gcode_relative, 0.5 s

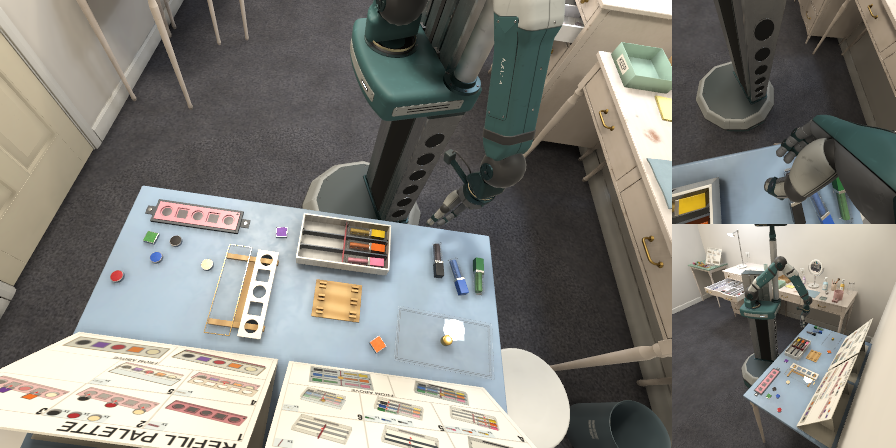R 46 434 880, 58 12 -81, -75 -31 -58, 33, tips 14 23 125, 21 70 126, 4 71 125. Base. Camera 440 758 1599, -19 -44 -88, -97 24 9

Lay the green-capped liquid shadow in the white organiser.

G91 G1 X-19.9 Y-2.4 Z1.8 A4.6 B0.7 C-5.4 S33.1
